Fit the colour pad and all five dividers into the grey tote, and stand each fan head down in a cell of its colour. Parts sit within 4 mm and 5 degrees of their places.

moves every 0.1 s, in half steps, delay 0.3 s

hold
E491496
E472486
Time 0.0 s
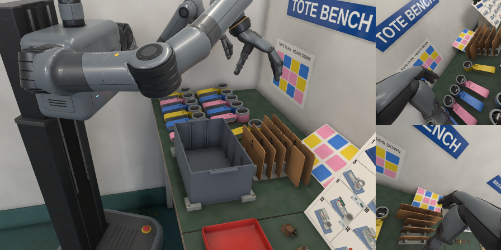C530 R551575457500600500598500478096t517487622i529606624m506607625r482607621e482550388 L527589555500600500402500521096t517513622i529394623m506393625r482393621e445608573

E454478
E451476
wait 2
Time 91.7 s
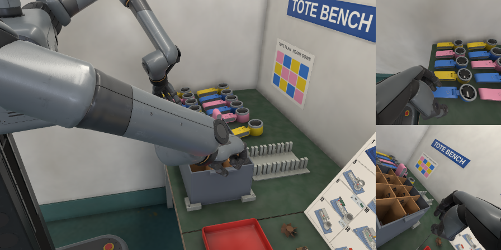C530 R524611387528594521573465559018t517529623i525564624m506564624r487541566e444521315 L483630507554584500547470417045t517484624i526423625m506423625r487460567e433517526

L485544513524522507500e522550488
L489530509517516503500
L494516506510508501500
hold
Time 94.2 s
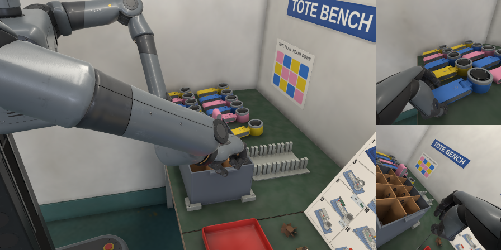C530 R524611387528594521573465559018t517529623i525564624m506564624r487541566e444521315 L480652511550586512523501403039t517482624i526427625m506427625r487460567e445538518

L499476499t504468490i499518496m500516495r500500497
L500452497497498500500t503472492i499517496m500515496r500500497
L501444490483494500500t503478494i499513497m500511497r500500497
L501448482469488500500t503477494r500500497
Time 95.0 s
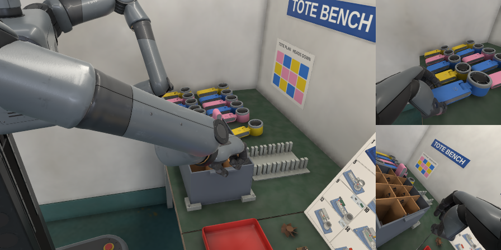C530 R524611387528594521573465559018t517529623i525564624m506564624r487541566e444521315 L480640507549587501530485406034t516479624i526428625m506428624r487460560e436525527

L509414436434446499500r500499499
L510414432434444499500
L516414429435442501500
L519414426436442502500e463502520
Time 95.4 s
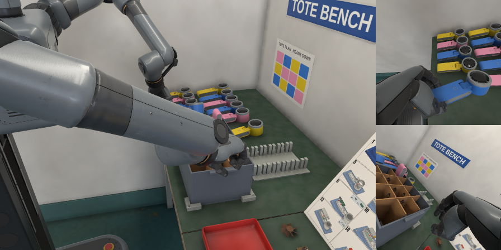C530 R524611387528594521573465559018t517529623i525564624m506564624r487541566e444521315 L482623495554582479557447437034t516478624i526428625m506428624r487459557e420520539

L523416422438440501500e473502513
L527418418438440501500e482506510
L534420413439438502500
L540422410441436501500
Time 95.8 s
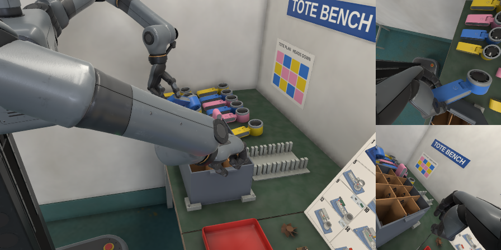C530 R524611387528594521573465559018t517529623i525564624m506564624r487541566e444521315 L485603480565569468572431498034t516478624i526428625m506428624r487458557e411521543

L548430407442436499500
L557436407443436498500
L570448411445434496500
L577466421449432495500
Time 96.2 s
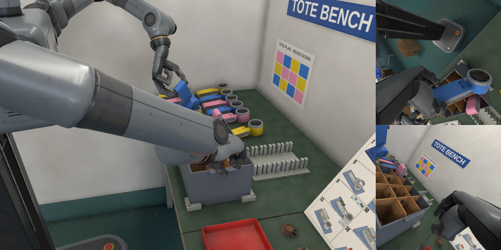C530 R524611387528594521573465559018t517529623i525564624m506564624r487541566e444521315 L494585461578556474559445559034t516478624i526428625m506428624r487458557e413521543

L580488444456436494500
L577506472465444491500e552402378
L565520505473452488500
L553530529479458488500
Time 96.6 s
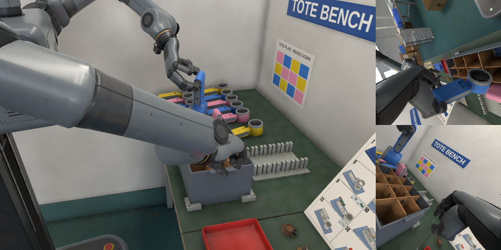C530 R524611387528594521573465559018t517529623i525564624m506564624r487541566e444521315 L510575444587548495519476595034t516478624i526428625m506428624r487458557e425507528

L536528535486470489500
L522524529493480493500
L510514515496490496500
hold
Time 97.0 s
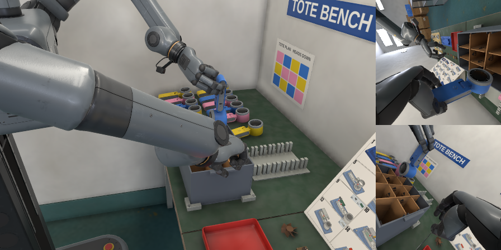C530 R524611387528594521573465559018t517529623i525564624m506564624r487541566e444521315 L523580445589543516485496599034t516478624i526428625m506428624r487458557e432501513

hold
hold
L500512497500502503500
L501524493500504506500
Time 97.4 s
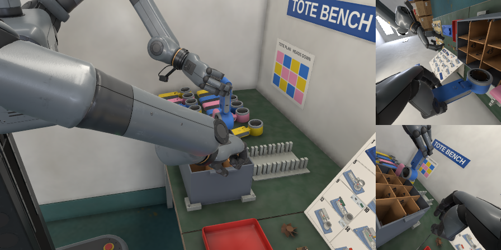C530 R524611387528594521573465559018t517529623i525564624m506564624r487541566e444521315 L525582448589541520478500598034t516478624i526428625m506428624r487458557e434502512

L503528494499504504500
L500530497
L497540500
L497550500e521546510
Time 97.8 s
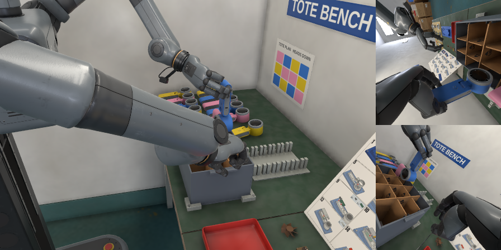C530 R524611387528594521573465559018t517529623i525564624m506564624r487541566e444521315 L525586447588544518480499598034t516478624i526428625m506428624r487458557e436505513

L499562499e524560512
L499570499500502500500e524560507
L499570499e521562507
L499564499e514568517
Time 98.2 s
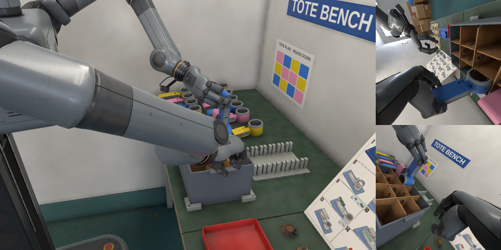C530 R524611387528594521573465559018t517529623i525564624m506564624r487541566e444521315 L525595447588544518480499598034t516478624i526428625m506428624r487458557e440515515

L497550500
L497536500
L499528499
L499524499
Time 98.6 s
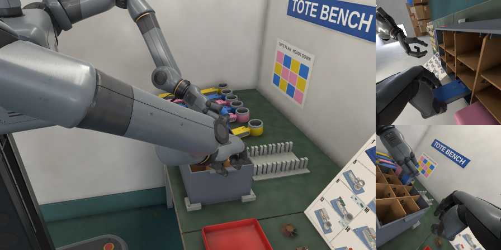C530 R524611387528594521573465559018t517529623i525564624m506564624r487541566e444521315 L526611447588544518481499598034t516478624i526428625m506428624r487458557e444528517

L500514500
hold
hold
Lt504475493i499513497m500511497r500499500
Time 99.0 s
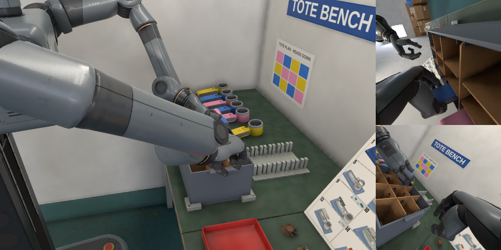C530 R524611387528594521573465559018t517529623i525564624m506564624r487541566e444521315 L526617447588544518481499598034t516478624i526428625m506428624r487458557e445532517

Lt501491498i500505499m500504499
L500500500t500501500i500499500m500499500r500501500
Lt500501500i500499500r500501500
Lt500501500i500498500m500498500
Lt500501500i500498500m500498500
Lt500505500i500495500m500495500r500500502
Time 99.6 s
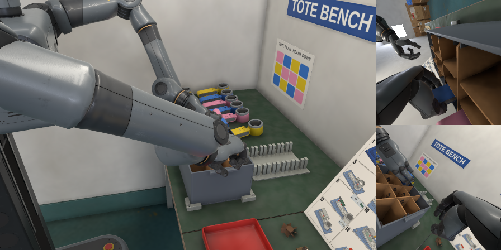C530 R524611387528594521573465559018t517529623i525564624m506564624r487541566e444521315 L525617447588544518481499598037t516480624i526427625m506427624r487458557e445532517

Lm500495500r500501505
Lt501502500i500499500m500497500r500502506
Lm500501500r500501506
Lr500500505
L499500499t500499500
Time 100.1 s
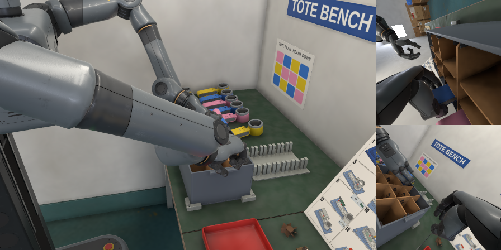C530 R524611387528594521573465559018t517529623i525564624m506564624r487541566e444521315 L525617447588544518481499598047t516485624i526422625m506422624r487459560e445532517

L497496497r500500502
L493476499e496476499
L489458497499498499500e492462500
L487456499490492496500e489474509
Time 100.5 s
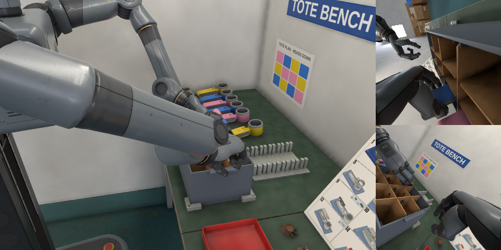C530 R524611387528594521573465559018t517529623i525564624m506564624r487541566e444521315 L525617447588544518481499598045t517484624i526423625m506423624r487460566e445532517

L487464499482484493500
L490476504470476488500
L490486507460468484500e500548517
L486490514450460482500e500564517
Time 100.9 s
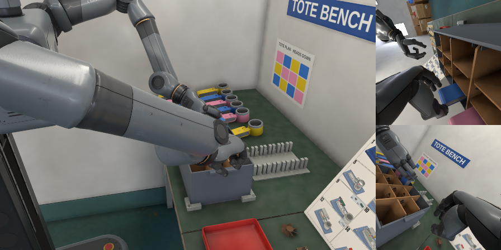C530 R524611387528594521573465559018t517529623i525564624m506564624r487541566e444521315 L523609447588543519477505597044t517484624i526423625m506423624r487460566e443527518

L479492521443456481500e496580518
L475496534439454480500e490588521
L471498544436452480500e485590519
L467502554433452480500e478590517
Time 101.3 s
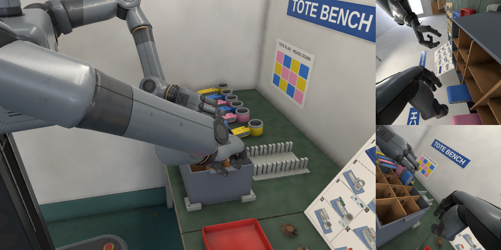C530 R524611387528594521573465559018t517529623i525564624m506564624r487541566e444521315 L519605451586542530452543577044t517484624i526423625m506423624r487460566e442540522

L464506560432452481500e472584517
L461510566432452484500e465578519
L463514570433452485500e459574519
L463518573433452488500e452570520
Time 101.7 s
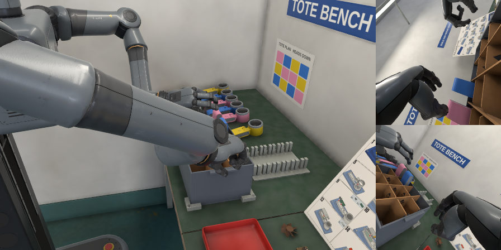C530 R524611387528594521573465559018t517529623i525564624m506564624r487541566e444521315 L513606461581546537442574533044t517484624i526423625m506423624r487460566e437558527

L460522575432452490500e447564521
L460526578431452491500e441556523
L461530580431452491500e435550524
L462536583432452492500e428544525
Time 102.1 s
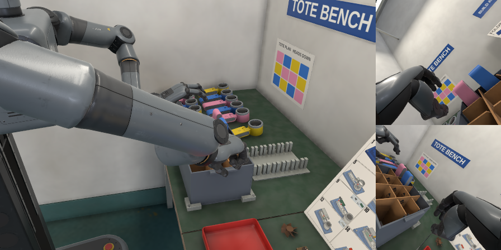C530 R524611387528594521573465559018t517529623i525564624m506564624r487541566e444521315 L504609477572559537448581472044t517484624i526423625m506423624r487460566e427573532

L459540585432452495500e414548522
L457548587435452498500e394564511
L456554588439452499500e384568499
L455560590446456501500e395548496
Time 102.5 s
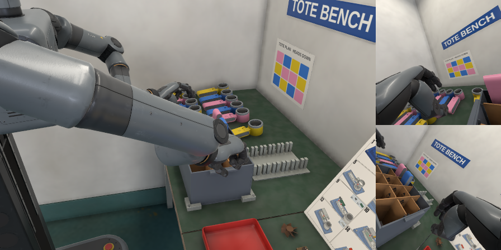C530 R524611387528594521573465559018t517529623i525564624m506564624r487541566e444521315 L495617494564572527473554420044t517484624i526423625m506423624r487460566e410583537

L454566587455462503500e412518504
L456568583469470506500e432500509
L459566574480478509500e448492511
L467554557490486507500e465492508
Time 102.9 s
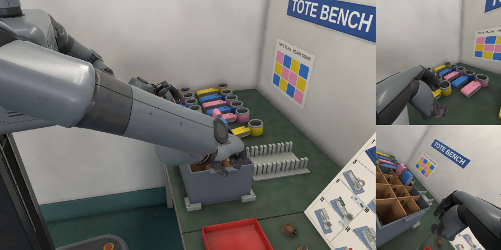C530 R524611387528594521573465559018t517529623i525564624m506564624r487541566e444521315 L484632516556582511507509401044t517484624i526423625m506423624r487460566e387593538

L478538537497494506500e479492505
L488520519
hold
hold
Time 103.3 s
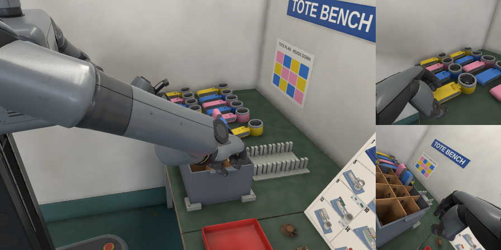C530 R524611387528594521573465559018t517529623i525564624m506564624r487541566e444521315 L477643528551585509518500402044t517484624i526423625m506423624r487460566e378591540

hold
hold
L496510507500498500500e491512492
L492522511500496500500e483522483
L492530509
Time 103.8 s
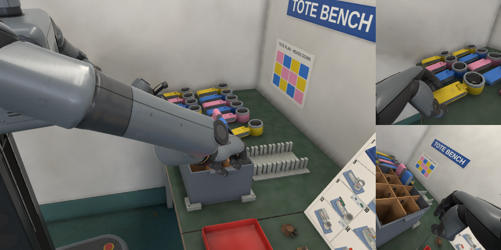C530 R524611387528594521573465559018t517529623i525564624m506564624r487541566e444521315 L476645529550586509518500402044t517484624i526423625m506423624r487460566e378591540

L497530503500498500500
L499520499
L500506500
hold
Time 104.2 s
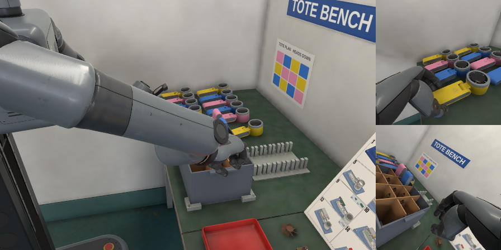C530 R524611387528594521573465559018t517529623i525564624m506564624r487541566e444521315 L474650531550586510520500402044t517484624i526423625m506423624r487460566e376595537

hold
Lt500497500i500503500m500502500
Lt500495500i499506500m500504500
Lm500504500
L500500500t500495500i499506500m500504500
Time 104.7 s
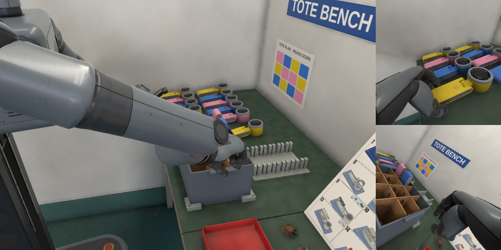C530 R524611387528594521573465559018t517529623i525564624m506564624r487541566e444521315 L474652531550586510521500402044t517484624i526423625m506423624r487460566e376595537

Lt500501500i500500499m500504501
Lt500499499i500503499m500500501
Lt501486497i499508498m500504498r500500499
Lt502473493i499513497m500510496r500500497
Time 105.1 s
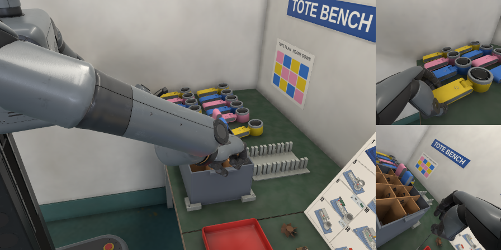C530 R524611387528594521573465559018t517529623i525564624m506564624r487541566e444521315 L474652531550586511521500402038t517482624i526427625m506428625r487460566e376595537

L500496500t503466490i499517496m500514494
L500474500m500514495r500500497
L501450499501504499500i499518496m500515495r500500497
L506432491507516498500
L511420483516528498500t505468490m500514495r500500497e499462527
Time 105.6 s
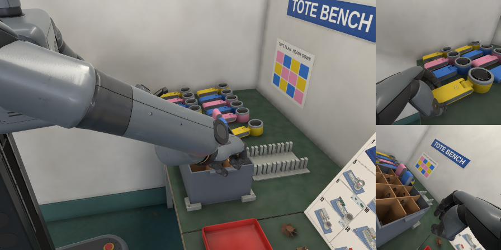C530 R524611387528594521573465559018t517529623i525564624m506564624r487541566e444521315 L474651531550586510521500402034t516479623i526428624m506428624r487460564e376595537

L519412471524542495500e502454533
L526408459530552493500r500499497e502452530
L532402447537556491500e509454525
L537398439542558488500e517456522
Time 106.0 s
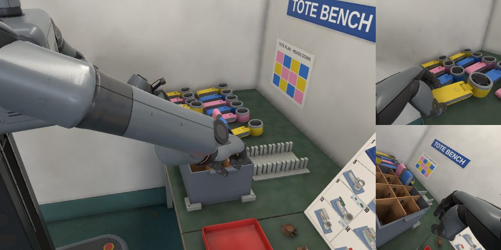C530 R524611387528594521573465559018t517529623i525564624m506564624r487541566e444521315 L477633527553584509500511401034t515479623i526429625m506429624r487460560e375587543

L541402429546558487500t506468490r500499498e524466518
L544408423549556487500e533474512
L546416416551554485500e540480508
L544422409551552485500e547484504
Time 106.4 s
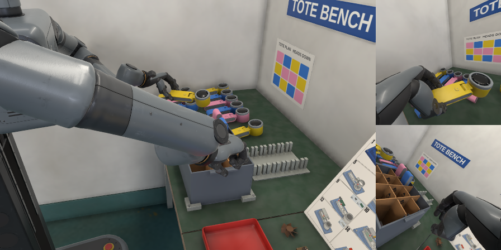C530 R524611387528594521573465559018t517529623i525564624m506564624r487541566e444521315 L484613516561578510465538414034t515479623i526429625m506429624r487459558e379578548

L543428402554550485500e555488498
L542434396556548485500e565490493
L544444392559544485500e575488489
L544452389562544488500e580484483
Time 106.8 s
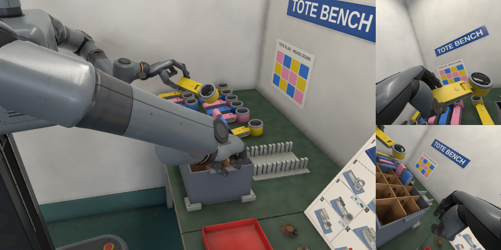C530 R524611387528594521573465559018t517529623i525564624m506564624r487541566e444521315 L496593494574566512442572461034t516479623i526429625m506429624r487458556e390575548

L542462385565542491500e585478479
L542472382569542492500e590468473
L544480386572540495500e592456469
L545490393574538499500e591442463
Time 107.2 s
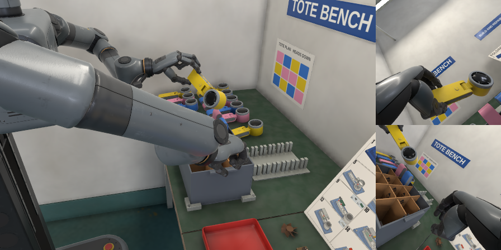C530 R524611387528594521573465559018t517529623i525564624m506564624r487541566e444521315 L505582473583554515444582511034t516479623i526429625m506429624r487458556e407571545

L547500403572536503500e587432456
L547508415571534508500e579420454
L546512433565530510500e567414451
L542514451558526512500e550410451
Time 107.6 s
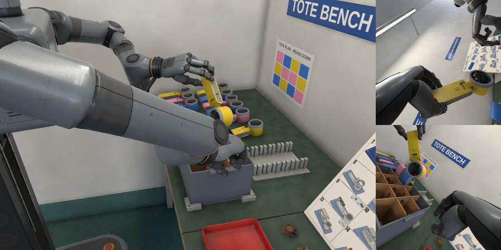C530 R524611387528594521573465559018t517529623i525564624m506564624r487541566e444521315 L515578449589543518457561567034t516479623i526429625m506429624r487458556e427559537

L538512467547520512500e540416453
L532510478536516512500
L522508486527512510500
L515506493518508507500
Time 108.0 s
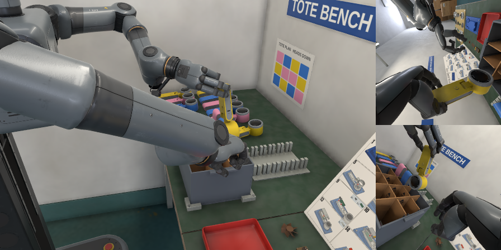C530 R524611387528594521573465559018t517529623i525564624m506564624r487541566e444521315 L524581435590541519472518594034t517479623i526429625m506429624r487458556e439541526

hold
hold
hold
L500500500
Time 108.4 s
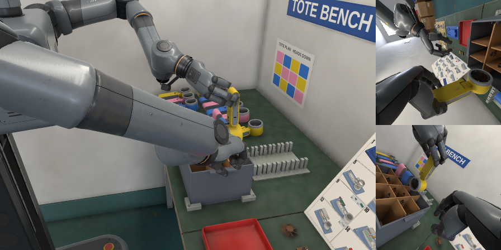C530 R524611387528594521573465559018t517529623i525564624m506564624r487541566e444521315 L529582432588543519479499598034t517479623i526429625m506429624r487458556e442532521

hold
L497508500500498503500
L494516503503496506500
L496522501
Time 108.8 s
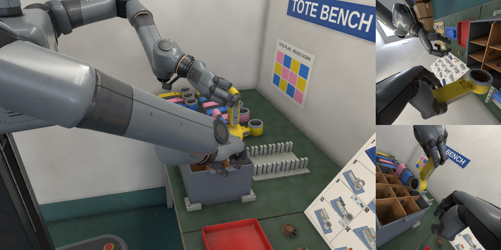C530 R524611387528594521573465559018t517529623i525564624m506564624r487541566e444521315 L529583432588543519479500598034t517479623i526429625m506429624r487458556e442533521

L497528500
L500542500
L500554500
L499564501e506550497
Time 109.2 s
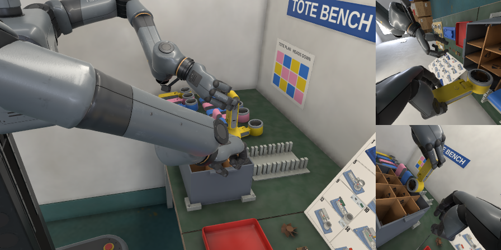C530 R524611387528594521573465559018t517529623i525564624m506564624r487541566e444521315 L528587432587545521478498597034t517479623i526429625m506429624r487458556e443534520

L497566500e504552496
L499566499e501554496
L499562499e500552494
L497548500e499540496
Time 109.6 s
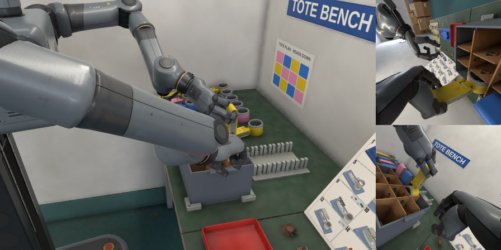C530 R524611387528594521573465559018t517529623i525564624m506564624r487541566e444521315 L528601432587545521477498597034t517479623i526429625m506429624r487458556e444545519

L497534500500502500500e499530496
L499528499e500524494
L500524500e500520494
L500512500e500512497
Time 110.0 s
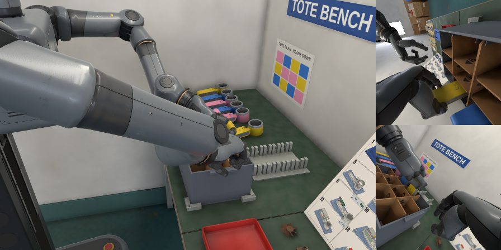C530 R524611387528594521573465559018t517529623i525564624m506564624r487541566e444521315 L528612432587545521478498597034t517479623i526429625m506429624r487458556e444555518

L499502501e500502500
Le501500499
hold
L500500500t503475493i499513496m500510497r500499500
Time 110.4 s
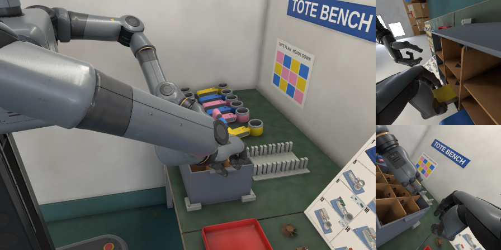C530 R524611387528594521573465559018t517529623i525564624m506564624r487541566e444521315 L528616432587545521478498598034t517479623i526429625m506429624r487458556e444557518

Lt501491499i500505499m500504499
Lt500501500i500499500m500499500r500501500
Lt500501500i500499500m500499500r500501500
Lt500501500i500498500m500498500
Lt500502500i500498500m500498500
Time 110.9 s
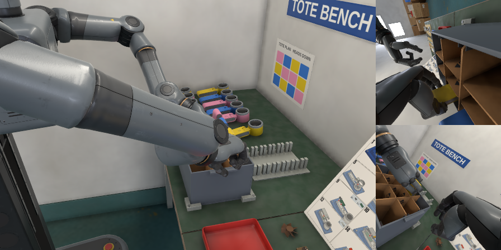C530 R524611387528594521573465559018t517529623i525564624m506564624r487541566e444521315 L528616432587545521478498598036t517481624i526428625m506428624r486457556e444557518

Lt500504500i501495500m500495500r500500502
Lt500503500i500496500r500501505
Lt500501500i500498500m500498500r500500506
Lr500501506
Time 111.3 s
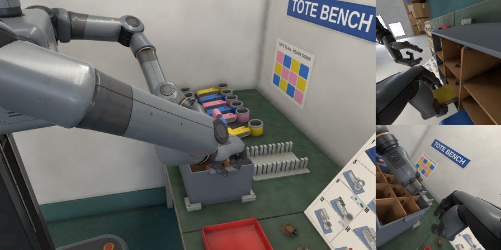C530 R524611387528594521573465559018t517529623i525564624m506564624r487541566e444521315 L528616432587545521478498598042t517483624i526425625m506425624r487458557e444557518

Lt500499500r500501505
Lr500501504
L499496499
L493476496
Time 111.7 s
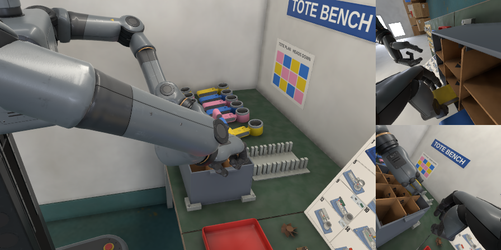C530 R524611387528594521573465559018t517529623i525564624m506564624r487541566e444521315 L528616432587545521478498598045t517484624i526423625m506423624r487459563e444557518

L487454499
L487430510504506501500e497426517
L492414523513512504500
L496418544524522507500
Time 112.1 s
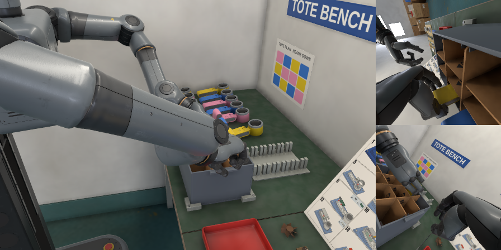C530 R524611387528594521573465559018t517529623i525564624m506564624r487541566e444521315 L527611432587545521478498598045t517484624i526423625m506423624r487460566e444553519

L499434564535532509500
L498462582544542512500
L498486593551548513500
L500496603555552515500
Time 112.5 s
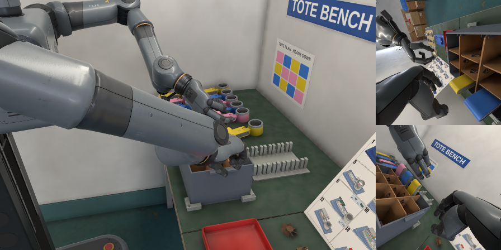C530 R524611387528594521573465559018t517529623i525564624m506564624r487541566e444521315 L526595438588545515491484598045t517484624i526423625m506423624r487460566e439528524

L501496607560554516500
L501496610561556518500
L500496609561556518500e497466466
L499496608561556518500e503496489
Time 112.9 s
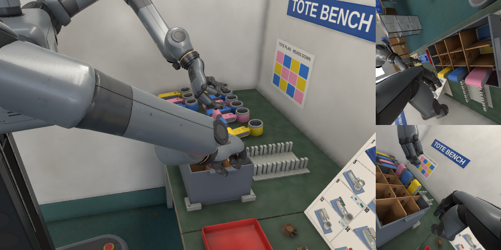C530 R524611387528594521573465559018t517529623i525564624m506564624r487541566e444521315 L525592457587550500529449581045t517484624i526423625m506423624r487460566e432505518

L500500609561556518500e510514501
L503510609561556518500e516526507
L503522606561556518500e519534510
L501546602561554515500e523546514
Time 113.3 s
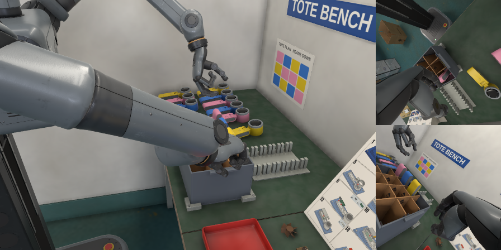C530 R524611387528594521573465559018t517529623i525564624m506564624r487541566e444521315 L524591479578561489561427532045t517484624i526423625m506423624r487460566e431502515

L501570599560554513500e526558517
L501588593555552515500e528568514
L500596589553548515500e528568508
L498602585552548512500e527568504
